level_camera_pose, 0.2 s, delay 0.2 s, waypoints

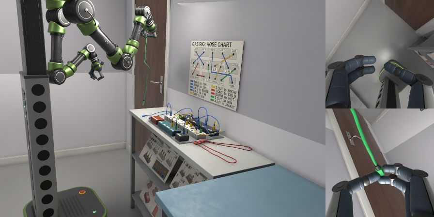R -115 -58 1861, -22 50 84, -93 -36 -2, 0, tips 0 -8 126, 12 13 132, -12 3 127. L -503 276 1954, -9 94 33, 87 24 -43, 16, tips 0 17 130, 12 -16 131, -12 -16 130. Base. Camera 1334, 1 24 97, 100 -3 0
R471486715478550584407464498000t500500500i500500500m500500500 L374569739491594533587524457016t500500500i500500500m500500500 B500500500

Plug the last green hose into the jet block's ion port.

Rt500507496i500489494m500500499 L374569738491594533587523456016i500501500m500501500
